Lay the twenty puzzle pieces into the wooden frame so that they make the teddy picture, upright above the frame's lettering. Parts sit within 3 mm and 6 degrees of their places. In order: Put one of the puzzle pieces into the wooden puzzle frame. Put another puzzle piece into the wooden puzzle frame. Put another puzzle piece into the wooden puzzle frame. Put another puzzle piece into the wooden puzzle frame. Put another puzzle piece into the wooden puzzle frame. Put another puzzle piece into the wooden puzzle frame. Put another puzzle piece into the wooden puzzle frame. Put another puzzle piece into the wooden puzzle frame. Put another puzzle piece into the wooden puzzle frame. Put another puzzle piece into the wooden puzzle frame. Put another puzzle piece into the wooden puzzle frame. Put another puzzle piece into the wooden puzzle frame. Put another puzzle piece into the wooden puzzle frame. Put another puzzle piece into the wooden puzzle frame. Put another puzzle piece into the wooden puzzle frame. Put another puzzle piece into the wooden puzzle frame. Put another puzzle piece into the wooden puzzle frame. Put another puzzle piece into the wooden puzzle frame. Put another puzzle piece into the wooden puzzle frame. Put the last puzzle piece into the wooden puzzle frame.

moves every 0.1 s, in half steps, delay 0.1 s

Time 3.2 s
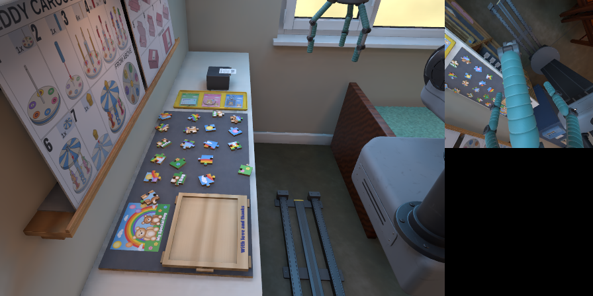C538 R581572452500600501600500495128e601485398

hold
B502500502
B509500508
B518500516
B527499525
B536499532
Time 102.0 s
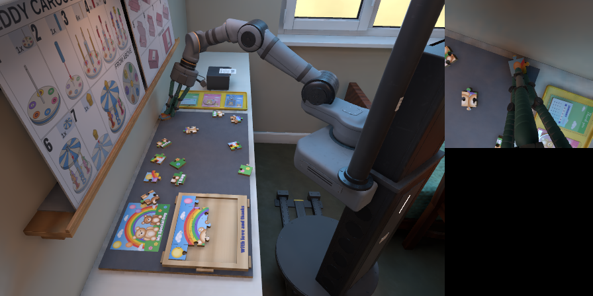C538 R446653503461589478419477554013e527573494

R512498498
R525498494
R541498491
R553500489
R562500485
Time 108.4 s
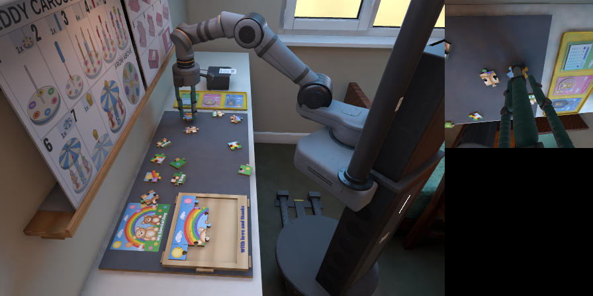C538 R467649495500600500439500579046e522564477

R504492442500506500500
R508492415500510500500
R511492395502512498500
R512496382500512498500
R512498378500512500500
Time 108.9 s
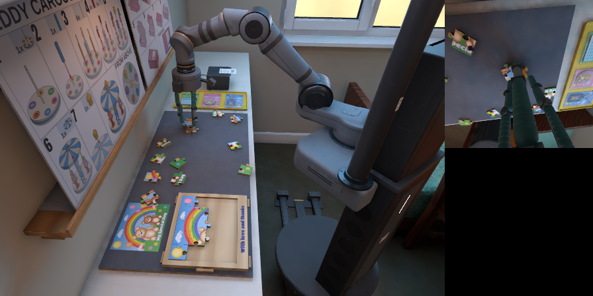C538 R469647478500600500444500583046e525558468

R514500378500514500500
R514500378500514498500
R512500378498514498500
R512498378498514500500
R514498378500512500500
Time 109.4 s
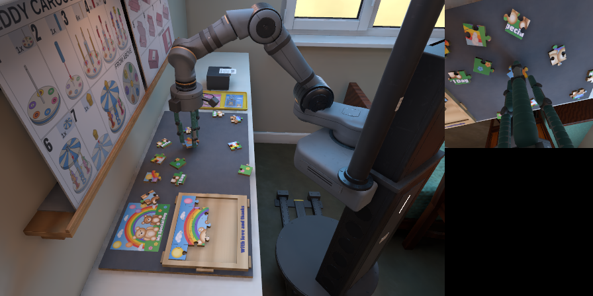C538 R473647444500600500455500589046e528552450

R512500378500512500500
R512502378500514500500
R512500380498514500500
R512498378498512500500
R511500376500512500500
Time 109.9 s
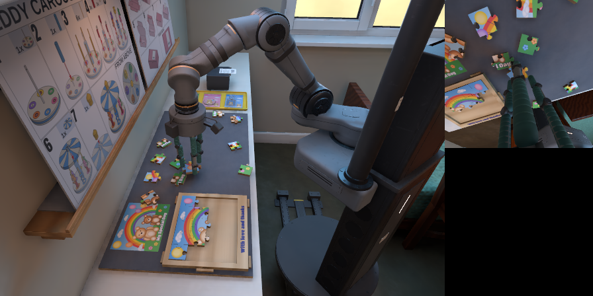C538 R477647411500600500467500594046e528552431

R512500378500514500500
R512500378500514500500
R512500380498512500500
R512500378498512500500
R512500380498512500500
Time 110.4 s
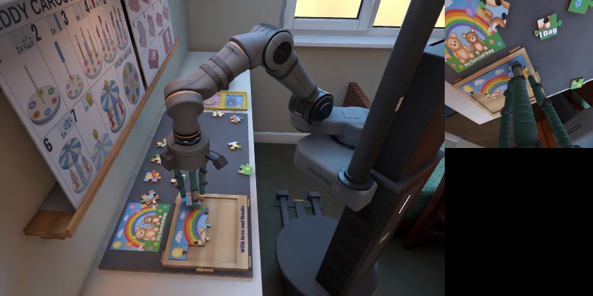C538 R481647378500600501479500598046e527556410

R511500387500512502500
R509500397500512502500
R508502415498510502500
R506506438498506500500
R502508465
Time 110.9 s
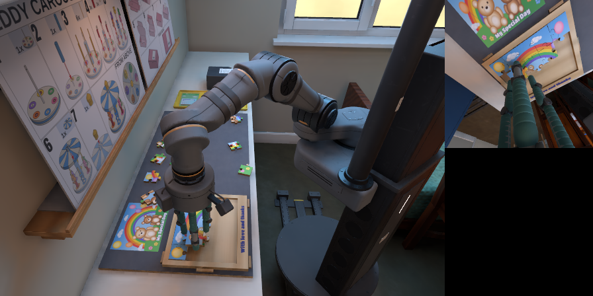C538 R484647348500600501490499599046e526564389

R499508484500502500500
R499506494
hold
hold
hold
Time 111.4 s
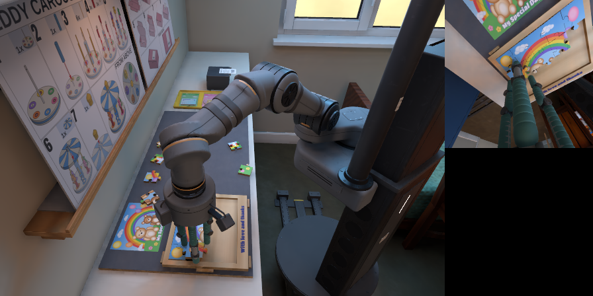C538 R485648343500600500492500600046e526567384

R500502500
R500504500502500500500
hold
hold
R500500500
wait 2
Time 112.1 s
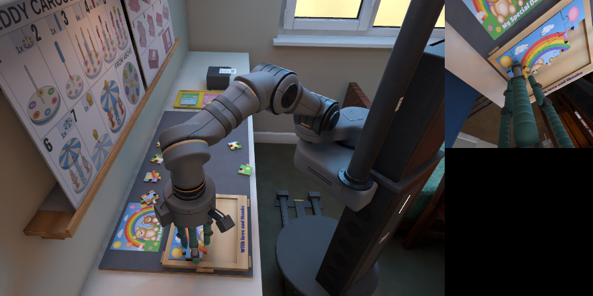C538 R485649343500600501492499600046e526568384

hold
R500500498500500498500
R500502498
R500506500
hold
hold
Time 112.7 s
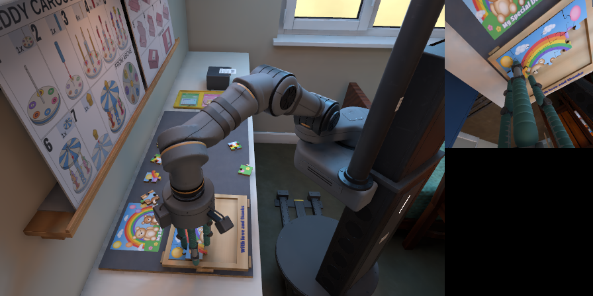C538 R485650343501600501492499600046e525568383

hold
R500502500
R500506500500500500510
R500506500500500500508
hold
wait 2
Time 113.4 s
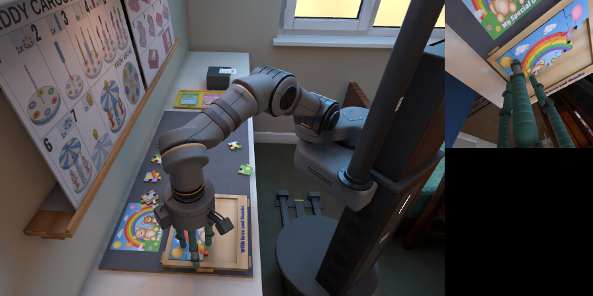C538 R485651343501600501492499600054e525569383

hold
R500494500500500500515
R500490502
R502490512
R505492528
R511492555500502500500
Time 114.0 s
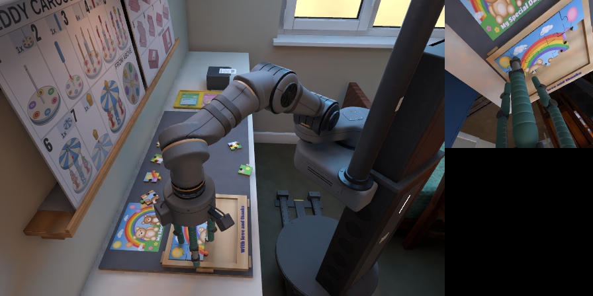C538 R485649345501600501492499600069e526567384

R518494580500504500500
R521498602500506500500
R523500614500506498500
R526500617500506498500
R526500617500506498500
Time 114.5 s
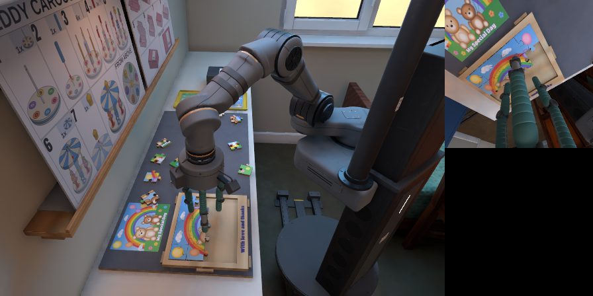C538 R490648370501600501496499600069e530556403

R526500617500504498500
R526500617502504500500
R526500617502506500500
R526500617502506498500
R524500618500506498500
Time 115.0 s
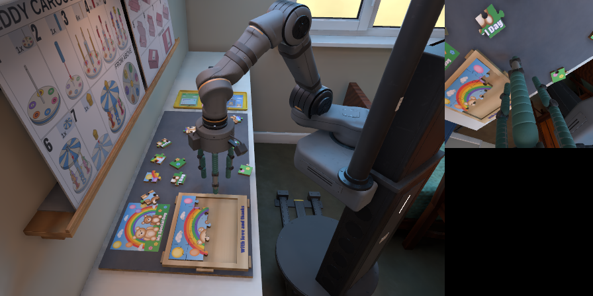C538 R496648402500600500501500600069e539546427

R524500618500506498500
R526500617502506500500
R524500616502506500500
R524500616
R524500616500504498500
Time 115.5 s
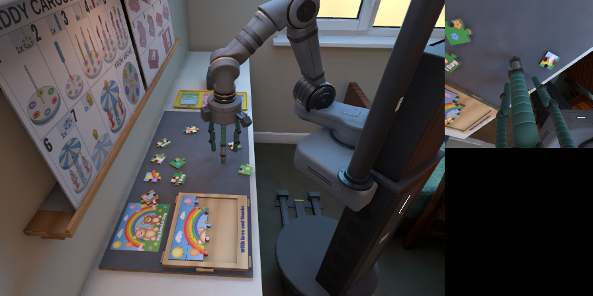C538 R502648434500600500506500600069e548541447

R524500616500506500500
R526500615502506500500
R524500616502506500500
R524500616500506500500
R524500616500506500500
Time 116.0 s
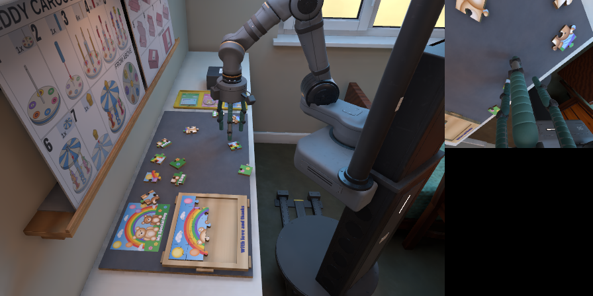C538 R509648466500600499511501599069e556540464

R523500612502506500500
R518502596502504500500
R515506577502504500500
R511510553
R507510531
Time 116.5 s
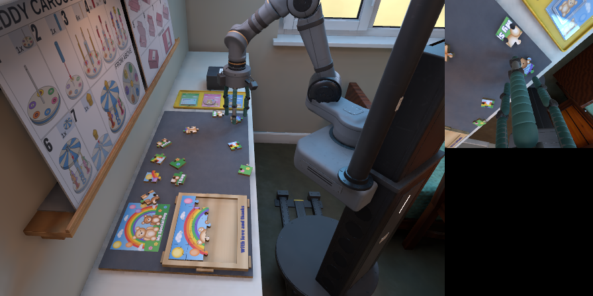C538 R514649492500600499515501599069e560542477

R502508514
hold
R500502498
hold
hold
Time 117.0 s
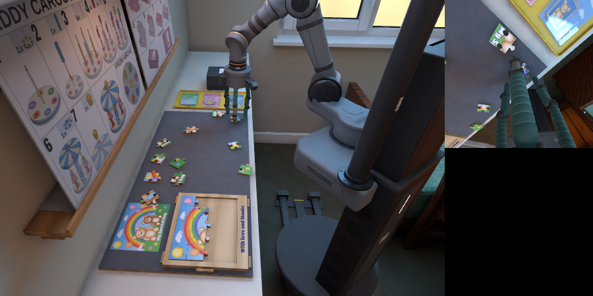C538 R514651495500600500515500599069e559543479

hold
R500506500500500502500
R500510500502500502500
R500510502
R500508500
hold
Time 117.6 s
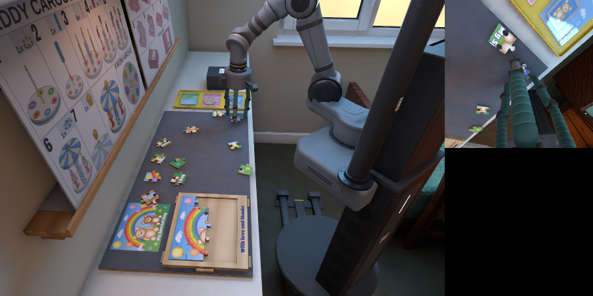C538 R514652495499600501515499599069e559543479

R500502500
R500500500500500500482
hold
hold
hold
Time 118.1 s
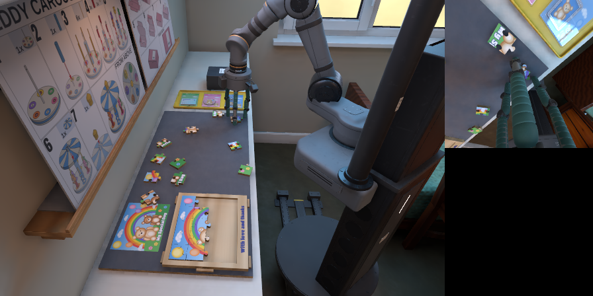C538 R514653495499600501515499599063e559543479

hold
hold
hold
hold
R500500500500500500490
R500494500
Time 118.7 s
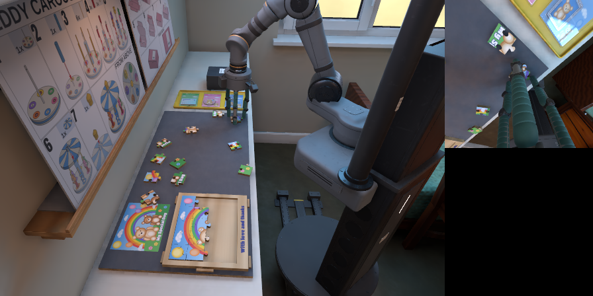C538 R514653495499600501515499599057e559543479

R500488500
R500482500
R500480500
hold
R500496500
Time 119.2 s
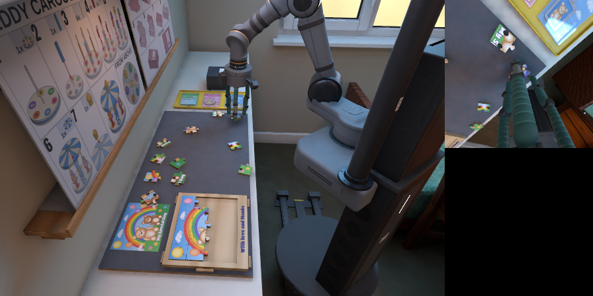C538 R514649495499600501515499599056e560542478

hold
hold
R498498488500496500500
R495494472500490500500
R491492445500482500500
R486492417500474500500
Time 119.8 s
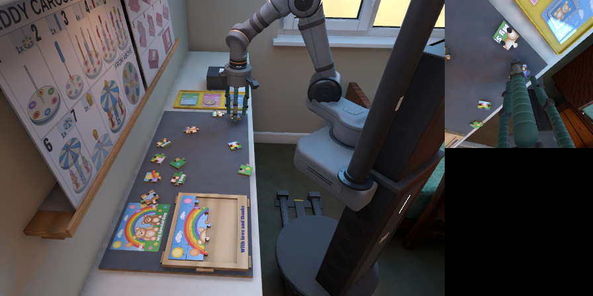C538 R514648492499600501512499599056e561541477

R483494397500466500500
R483496385498460498500
R482498381498460498500
R482500381498460500500
R480500382498460500500
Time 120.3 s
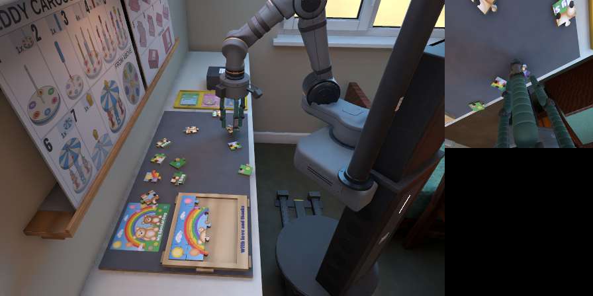C538 R510647465499600501480499598056e559540464

R480500382498460500500
R480500382500460500500
R480500382500460500500
R480500382498460500500
R480500382498462500500
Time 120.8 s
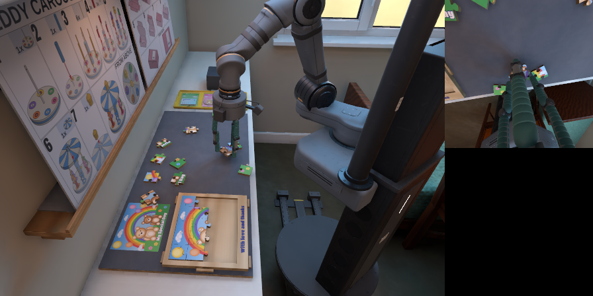C538 R505647432499600501444499583056e551541449

R482500381498462500500
R482500381498460500500
R480500382498460500500
R480500384498460500500
R481500390498462500500
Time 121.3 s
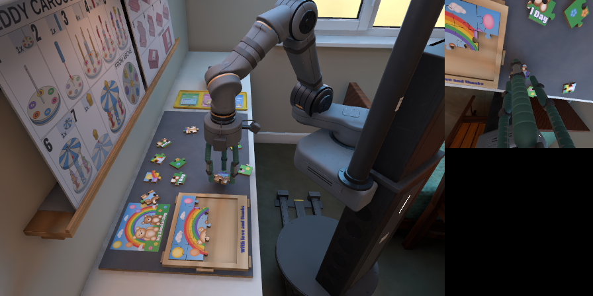C538 R500647399500600500418500557056e542545429

R483500397498466500500
R486504417498474502500
R490506441500480502500
R494506466498488500500
R495506485498494500500
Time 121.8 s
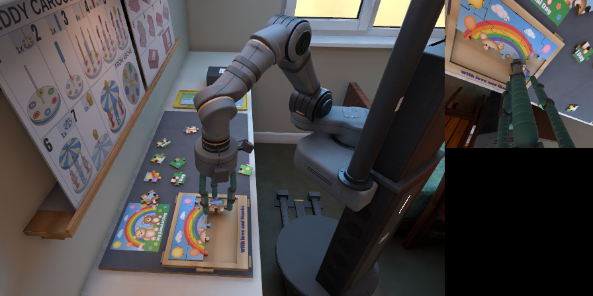C538 R496647374500600500405500531056e536551412

R497506494
R500504498
hold
hold
hold
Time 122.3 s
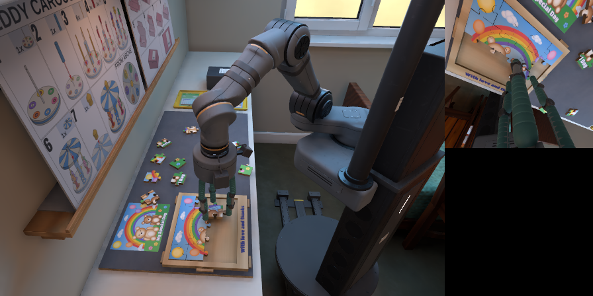C538 R496649372500600500404500528056e535552410

R500502500
R500504500500500498500
hold
hold
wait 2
R500500500500500498500
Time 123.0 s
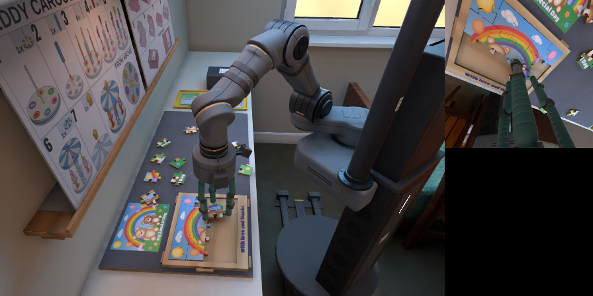C538 R496649372500600499404501528056e535553410

R500504500
R500506500
hold
hold
hold
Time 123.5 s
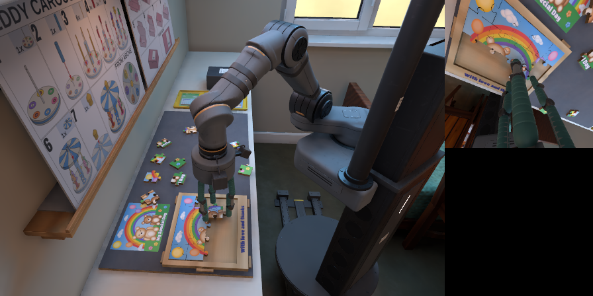C538 R496650372501600499404502528056e534553410

R500504500
R500506500498502502510
R500504500498502502509
hold
hold
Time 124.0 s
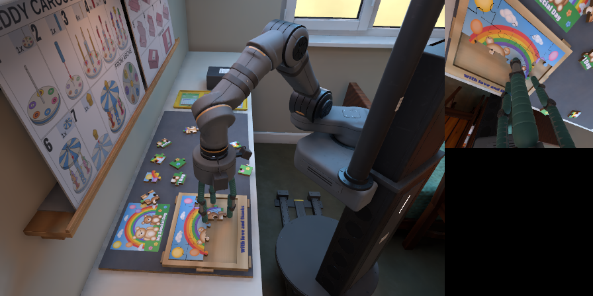C538 R496651372500600499404501529065e535553410

hold
hold
R500496500500500500493
R498492500
R491488508500498500500
R483490519500496500500
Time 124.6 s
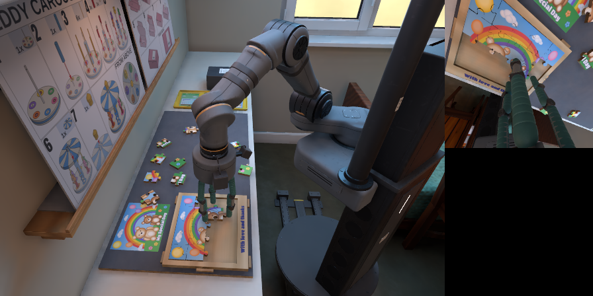C538 R496650372500600499404501529059e535553410

R469494542500492500500
R452496561500488500500
R438498575500484500500
R431500585502482500500
R430502587502482502500
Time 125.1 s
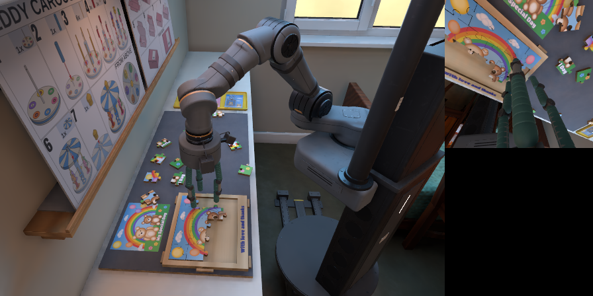C538 R485648385500600499402501520059e530553417

R431502583500482502500
R439504571500484502500
R451506559500488502500
R468510538500492502500
R482510523500494502500
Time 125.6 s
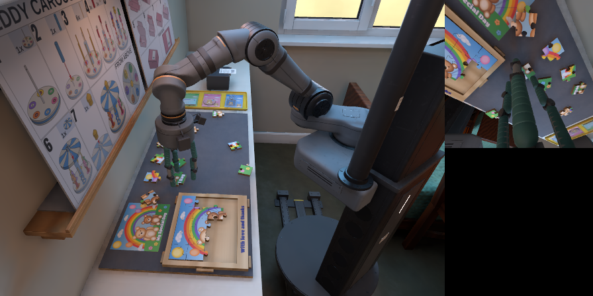C538 R468649405500600499400500505059e521559427

R491508510
R496504503
hold
hold
hold
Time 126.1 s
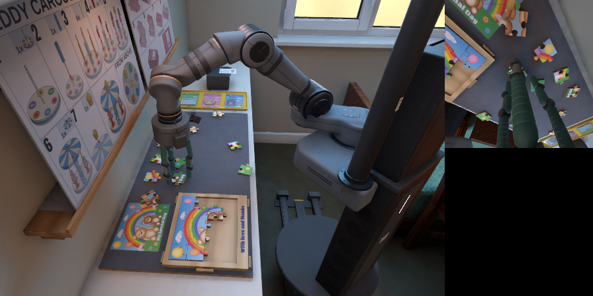C538 R465651408499600499400499502059e519560428

R500504500502500500500
R500510500
R500510500
R500508500
hold
hold
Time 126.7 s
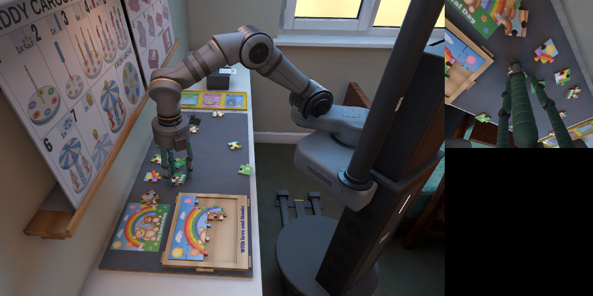C538 R465653408499600500400499502059e518561428

R500500500500500500482
hold
hold
hold
hold
